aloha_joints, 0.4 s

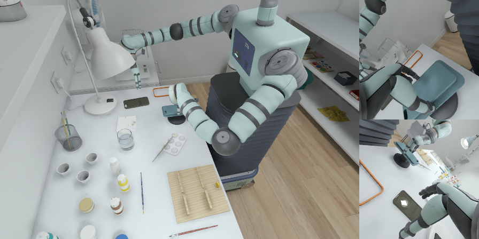R joints 60 45 -42 61 130 -96 -50, 567 -215 101, 0 2 -100, -10 99 2, 81, tips 12 -8 104, 17 87 105, 3 87 105. L joints 56 39 -62 109 90 -67 1, 386 1 74, -3 1 -100, -1 100 1, 41, tips 13 -3 105, 13 -75 105, 5 -38 54. Torso joints 227. Base. Camera 546 694 756, -17 -66 -73, -98 21 4
[0.986, 0.681, -1.090, 1.896, 1.572, -1.178, 0.013, 0.51, 0.013, -0.003, 0.105, 0.013, -0.075, 0.105, 0.005, -0.038, 0.054, 1.052, 0.779, -0.733, 1.064, 2.271, -1.675, -0.874, 1.00, 0.012, -0.008, 0.104, 0.017, 0.087, 0.105, 0.003, 0.087, 0.105, 0.227, 0.000, 0.000, 0.000]

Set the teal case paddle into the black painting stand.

[0.962, 0.666, -1.098, 1.869, 1.550, -1.159, -0.018, 0.33, 0.013, -0.010, 0.105, 0.012, -0.068, 0.106, 0.005, -0.038, 0.054, 1.052, 0.778, -0.733, 1.064, 2.271, -1.675, -0.874, 1.00, 0.013, -0.008, 0.104, 0.017, 0.087, 0.105, 0.003, 0.087, 0.105, 0.227, 0.000, 0.000, 0.000]
